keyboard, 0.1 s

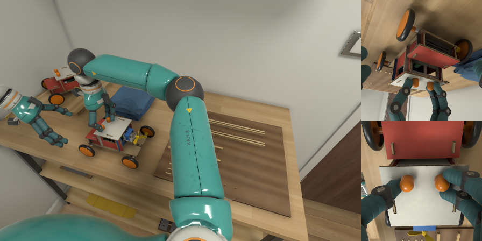R -259 493 478, 0 100 1, 25 -1 97, 44, tips 0 -31 145, 12 32 146, -12 28 146. L -383 482 443, 55 82 14, -24 0 97, 120, tips 0 69 145, 12 -68 147, -12 -68 146. Base. Camera 621, 2 71 71, 100 -3 0

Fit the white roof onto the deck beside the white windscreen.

R> x14 L> x1
